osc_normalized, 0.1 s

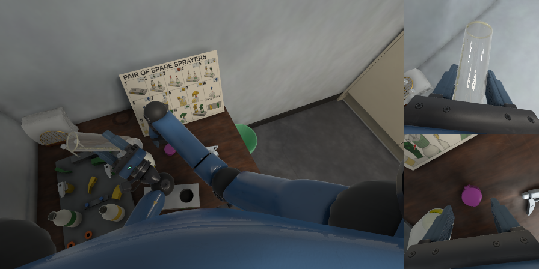R 468 106 87, 1 -1 -100, 2 -100 1, 70. L 376 264 308, 52 72 46, 42 -69 59, 52. Base. Camera 94 -6 830, 47 -5 -88, -10 -100 0

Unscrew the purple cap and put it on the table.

[0.000, 0.000, 0.000, 0.000, 0.000, 0.000, -0.49, 0.012, -0.024, 0.008, 0.054, 0.041, 0.005, 0.10, 0.000, 0.000, 0.000]
